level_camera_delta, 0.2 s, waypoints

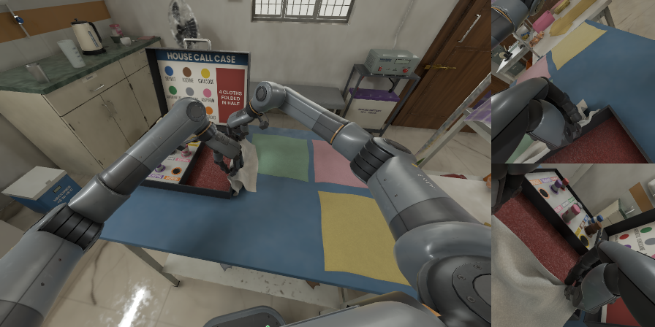R -27 444 572, 4 98 19, -99 1 16, 0, tips 18 42 121, 24 57 124, 6 54 122, -14 43 56. L -54 443 398, 0 100 -1, -99 0 16, 0, tips 16 -41 122, 24 -58 124, 6 -55 123, -14 -43 56. Base. Head -11 46. Camera 521, 0 72 70, 100 0 0

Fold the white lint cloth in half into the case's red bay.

R477508503502500500500t501507498i500495498m500498499r500500501 L478509503500500500501t502490496i499507497m500504498r500500500 B500500500
